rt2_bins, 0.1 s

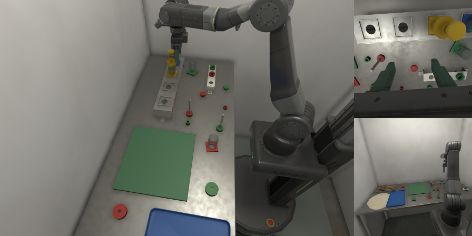R 578 -267 257, 0 -1 -100, 3 -100 1, 64. Base. Camera 433 556 824, 12 -61 -78, -99 -17 -2

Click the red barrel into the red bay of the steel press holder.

0 117 145 122 128 128 130 107 128 128 128
